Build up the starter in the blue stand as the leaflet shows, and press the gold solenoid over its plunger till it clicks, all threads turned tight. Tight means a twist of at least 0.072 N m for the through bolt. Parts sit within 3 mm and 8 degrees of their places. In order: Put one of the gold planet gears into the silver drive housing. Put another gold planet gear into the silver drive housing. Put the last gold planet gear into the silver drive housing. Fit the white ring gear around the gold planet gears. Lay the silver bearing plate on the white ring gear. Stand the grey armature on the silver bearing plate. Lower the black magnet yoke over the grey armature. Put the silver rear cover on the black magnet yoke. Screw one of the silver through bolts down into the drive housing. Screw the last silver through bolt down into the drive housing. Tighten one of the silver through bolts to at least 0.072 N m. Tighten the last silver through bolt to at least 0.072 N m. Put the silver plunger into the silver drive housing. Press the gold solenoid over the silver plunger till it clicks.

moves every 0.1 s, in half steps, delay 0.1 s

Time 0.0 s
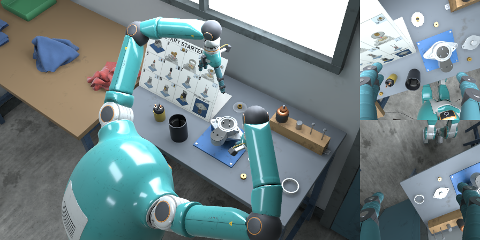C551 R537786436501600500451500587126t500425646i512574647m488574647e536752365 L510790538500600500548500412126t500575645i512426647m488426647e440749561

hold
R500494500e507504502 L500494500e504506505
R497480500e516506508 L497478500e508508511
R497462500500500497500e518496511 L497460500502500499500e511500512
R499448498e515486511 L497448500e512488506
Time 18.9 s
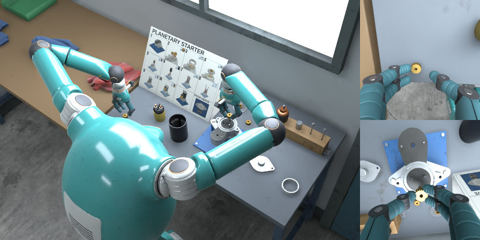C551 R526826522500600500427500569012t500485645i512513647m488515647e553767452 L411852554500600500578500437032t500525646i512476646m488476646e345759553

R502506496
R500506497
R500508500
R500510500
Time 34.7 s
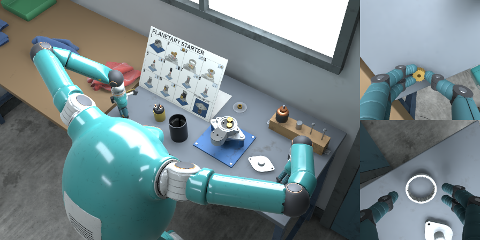C551 R582852457500600500411500455078t500452646i512546647m488547647e561766391 L409858554500600500536500407012t500516645i512487646m488486646e345761554

L541436488500502500500
L560432481500504500500
L577436476e554498533
L587444474498504501500e577502541
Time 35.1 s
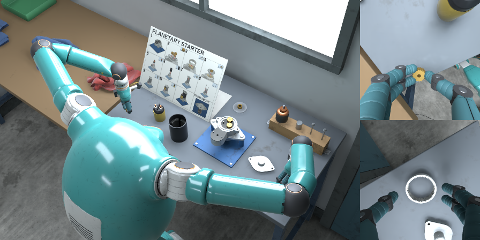C551 R582852457500600500411500455078t500452646i512546647m488547647e561766391 L417845551500600501534500406012t500516645i512487646m488486646e348759555

L595452470498504501500
L596458469499504498500
L598464468499504498500
L601466469500504500500
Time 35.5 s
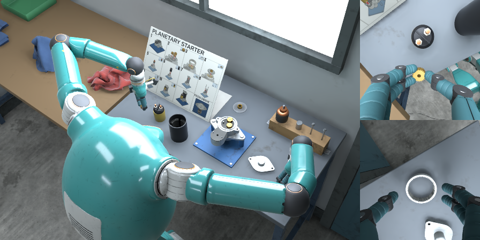C551 R582852457500600500411500455078t500452646i512546647m488547647e561766391 L437834545500600500532500405012t500516645i512487646m488486646e366760564

L601470469500504500500e612502518
L601472469499506498500e610498509
L602476467499506498500e609498500
L602480467500504500500
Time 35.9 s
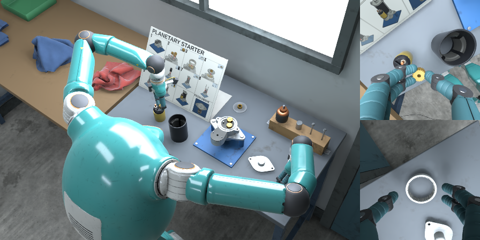C551 R582852457500600500411500455078t500452646i512546647m488547647e561766391 L458827538500600500528500404012t500516645i512487646m488486646e390761567

L602480467502504499500
L602486467500504500500
L602488467499506498500
L602490467
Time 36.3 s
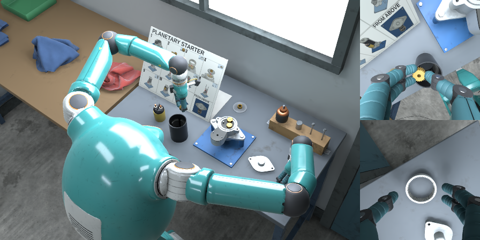C551 R582852457500600500411500455078t500452646i512546647m488547647e561766391 L480823531499600500525500403012t500516645i512487646m488486646e413761564

L602494467500504497500
L601498469502504499500
L590504471500504500500
L580508474
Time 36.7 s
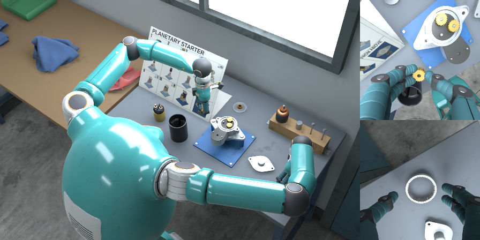C551 R582852457500600500411500455078t500452646i512546647m488547647e561766391 L502822524499600500522500402012t500516645i512487646m488486646e434762554

L566512479500502497500
L553516484
L535520490
L519520496
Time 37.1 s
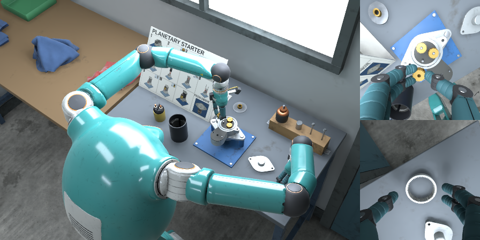C551 R582852457500600500411500455078t500452646i512546647m488547647e561766391 L517824519500600500520500402012t500516645i512487646m488486646e447764544

L509514499
hold
hold
hold
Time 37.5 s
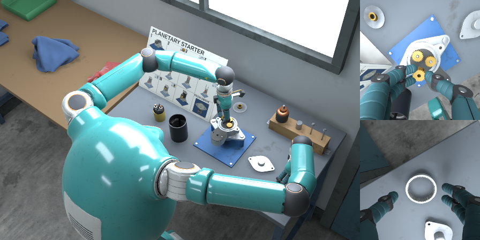C551 R582852457500600500411500455078t500452646i512546647m488547647e561766391 L520827518500600500520500402012t500516645i512487646m488486646e449766542

L498502501
L497506500
L499510498
L500510500
L500510500
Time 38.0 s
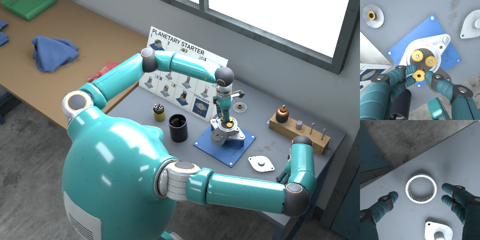C551 R582852457500600500411500455078t500452646i512546647m488547647e561766391 L520828518500600500520500402012t500516645i512487646m488486646e449766543

L500510500
L500510500
L500510500
L500512500
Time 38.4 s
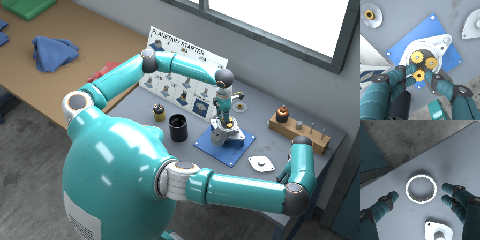C551 R582852457500600500411500455078t500452646i512546647m488547647e561766391 L520831518500600500520500402012t500516645i512487646m488486646e449767543

L500512500
L500510500
L500506500
L500504500
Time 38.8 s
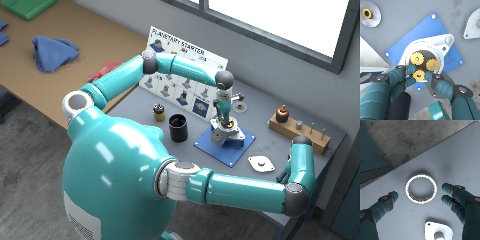C551 R582852457500600500411500455078t500452646i512546647m488547647e561766391 L520833518500600500520500402012t500516645i512487646m488486646e449769543

hold
hold
Lt500495499i500504499m500505499
Lt500499500i500500501m500500501
Lt500501500i500498500m500498500
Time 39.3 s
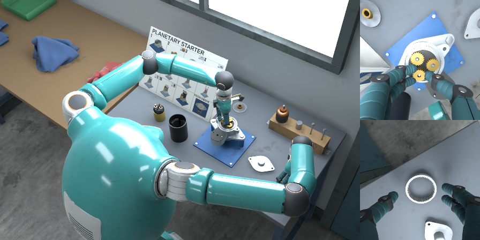C551 R582852457500600500411500455078t500452646i512546647m488547647e561766391 L520833518500600500520500402013t500517645i512487647m488486646e449769542

Lt500502499i500497499m500497500
Lt500503499i500497499m500496500
Li500497500
Lt500502500m500496501
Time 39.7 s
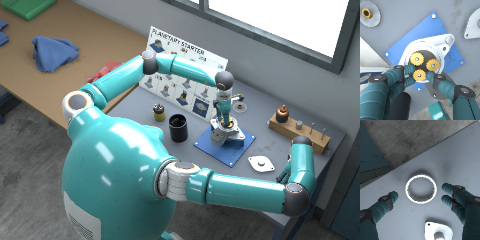C551 R582852457500600500411500455078t500452646i512546647m488547647e561766391 L520833518500600500520500402018t500519645i512484646m488485646e449769542

Lt500502500m500495501
R500508500 L500496500
R498520501 L500484500m500495501
R497530502 L492470503500504500500t500509500i500490500m500488500
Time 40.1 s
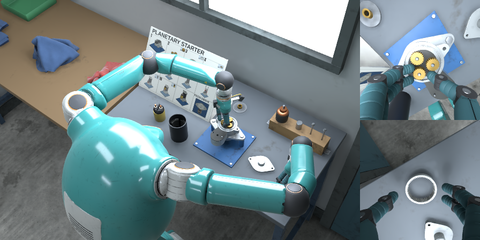C551 R582853457500600500411500455078t500452646i512546647m488547647e561766391 L520833518500600500520500402023t500521645i512482646m488481646e449769543

R498532501 L478462506500510500500t500517501i500481500m500483500
R497524500t500505500i500496500m500495500 L452466513500520500500t500517501i500480500m500482500
R499510498 L425474520500532500500m500488500
L404486525500542500500
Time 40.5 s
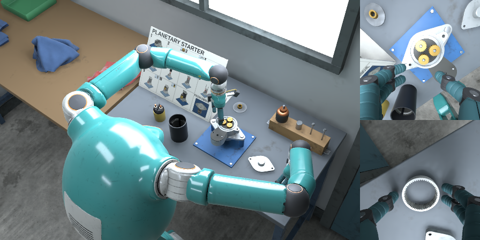C551 R582859457500600500411500455074t500454646i512545647m488545647e561769392 L513826520500600500509500400055t500537646i512465647m488464647e445765547

Rt500504500i500496500m500495500 L396494527498548501500
Rt500504500i500495500m500495500 L396500527500554503500
Rt500504500m500495500 L397502528500560503500
Rt500505500i500495500m500495500 L397506528501562502500e404494538
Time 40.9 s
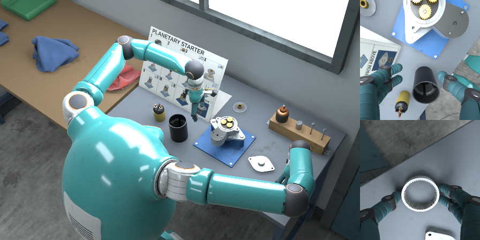C551 R582859457500600500411500455064t500459646i512540647m488539647e561769392 L490824526500600500472500404062t500540646i512461647m488461647e426763559

Rt500500499i500495500m500499500 L394508528500564500500e399492531
Ri500495500 L396508527498564501500
Rt500504499i500498499m500497499 L396510527500564503500
Rt500510499i500496499m500494499 L396512527500564503500
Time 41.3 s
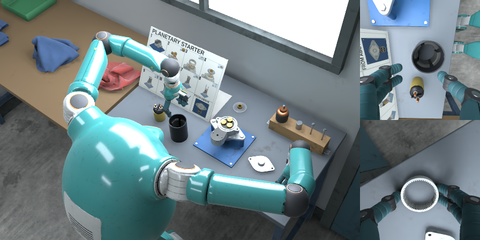C551 R582859457500600500411500455062t500459645i512537647m488538647e561769392 L468826532501600500431501428062t500540646i512461647m488461647e404762566

Rt500514499i500494499m500491499 L396512527500560503500
Ri500492499 L397512528501556502500
Ri500491499m500490499 L397512528500552500500
L402514525498546501500
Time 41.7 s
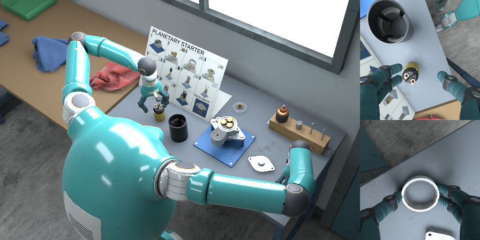C551 R582859457500600500411500455059t500462645i512537647m488538646e561769392 L445828538500600501407501464062t500540646i512461647m488461647e380762567

L415512522500536503500e408476468
L436510517501524502500
L458506511501514502500
R500502500 L476504505500508500500
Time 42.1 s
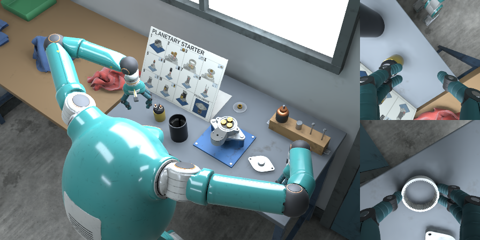C551 R582858457500600500411500455059t500461645i512537647m488538646e561769392 L429831542500600500401500487062t500540646i512461647m488461647e358757561

hold
R501494502 L498500501
R500484503
R493470508
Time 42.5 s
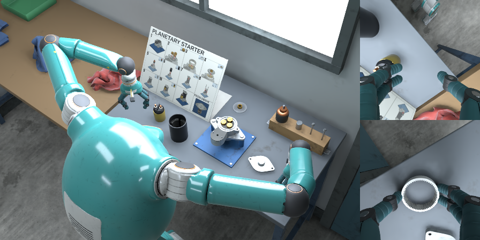C551 R582858457500600500411500455059t500461645i512537647m488538646e561769392 L427831543500600500401500489062t500540646i512461647m488461647e355757559

R483458517
R469448535
R453444551
R442446562500500500500
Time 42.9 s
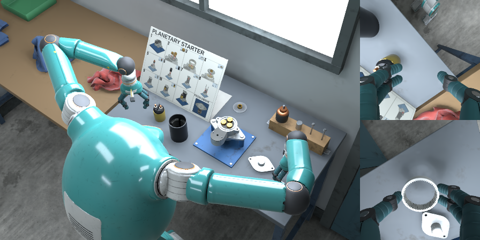C551 R577848463500600500411500455059t500461645i512537647m488538646e561766393 L427831543500600500401500489062t500540646i512461647m488461647e355757559

R438450568e508490541
R435454570
R431456572
R430458573
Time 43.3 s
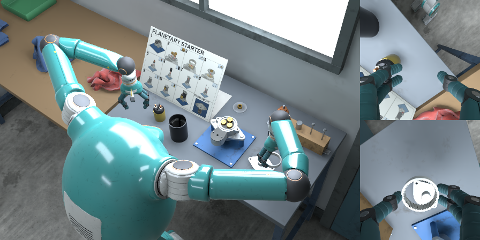C551 R563837477500600500411500455059t500461645i512537647m488538646e563765402 L427831543500600500401500489062t500540646i512461647m488461647e355757559

R431460575
R431464575
R429468576e494498584
R429470576e488494585
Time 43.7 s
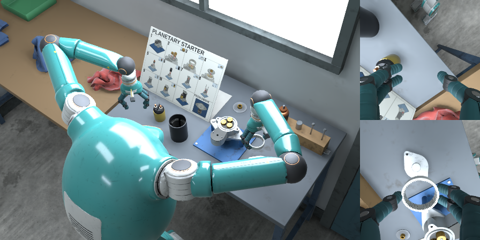C551 R548829493500600500411500455059t500461645i512537647m488537646e563766418 L427831543500600500401500489062t500540646i512461647m488461647e355757559

R429474576
R433480571
R438488565
R448494555
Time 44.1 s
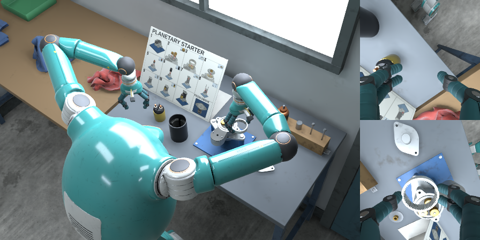C551 R533824509500600500411500455059t500461645i512537647m488537646e560765437 L427831543500600500401500489062t500540646i512461647m488461647e355757559

R457504546
R468514534
R481518521
R490516510
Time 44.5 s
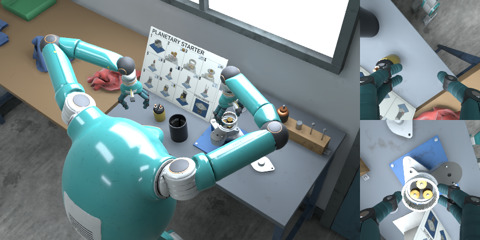C551 R525825518500600500411500455059t500461645i512537647m488537646e555767449 L427831543500600500401500489062t500540646i512461647m488461647e355757559

R497508502
R500502500
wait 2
R500502500
R500504500
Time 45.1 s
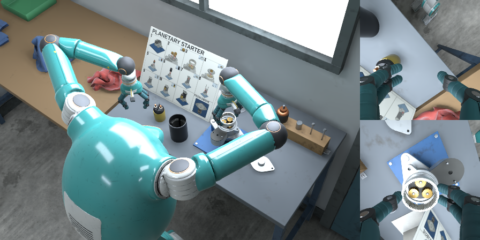C551 R524827519500600500411500455059t500461645i512537647m488537646e554768450 L427831543500600500401500489062t500540646i512461647m488461647e355757559

R500506500501500502500
R500508500
R500510500
R499510498
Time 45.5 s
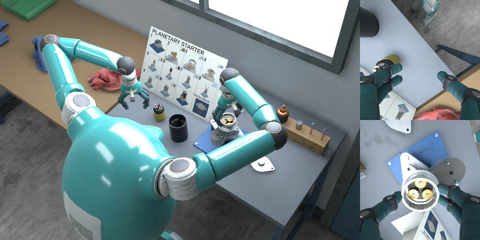C551 R524828519499600501411500455059t500461645i512537647m488537646e555769450 L427831543500600500401500489062t500540646i512461647m488461647e355757559

R499508498
R500508500
R498510501
R498510501
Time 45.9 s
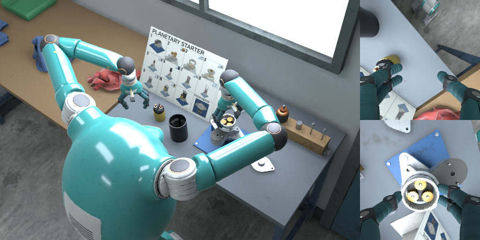C551 R524830519499600501411500455059t500461645i512537647m488537646e555770450 L427831543500600500401500489062t500540646i512461647m488461647e355757559

R500508500
R502506499e501494502
R500504500e501494502
hold
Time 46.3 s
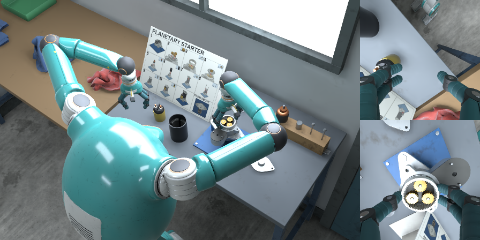C551 R524832519499600500411500455059t500461645i512537647m488537646e555771450 L427831543500600500401500489062t500540646i512461647m488461647e355757559

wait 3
Rt500506499i500496499m500495499
Rt500499500i500499500m500499500
Rt500498500i500502500m500502500
Rt500498500i500503500m500503500
Rt500497500i500504500m500504500
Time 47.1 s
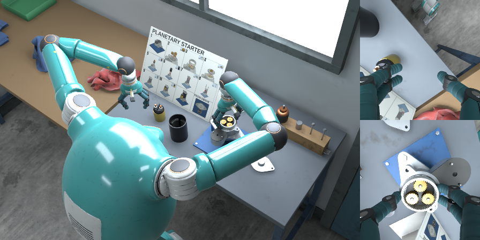C551 R524832519499600501411500455062t500459645i512538647m488538647e555770450 L427831543500600500401500489062t500540646i512461647m488461647e355757559

Rt500495500i500506500m500506500
hold
hold
hold
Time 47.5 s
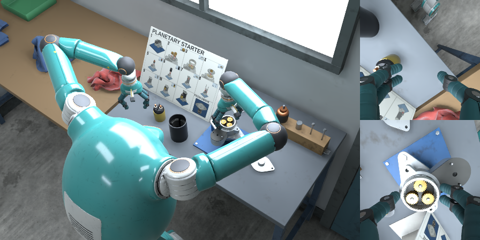C551 R524832519499600501411500455071t500455645i512543647m488544647e555770450 L427831543500600500401500489062t500540646i512461647m488461647e355757559

hold
R500494500
R500480500
R500470500
R500468500499500498500
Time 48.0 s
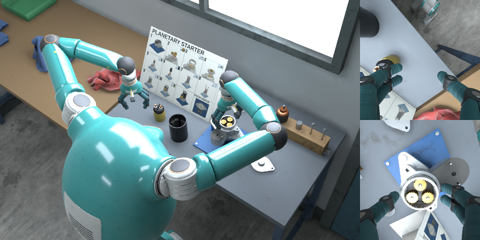C551 R524830519499600501411500455073t500454645i512545647m488545646e555769450 L427831543500600500401500489062t500540646i512461647m488461647e355757559

R502474499
hold
hold
hold
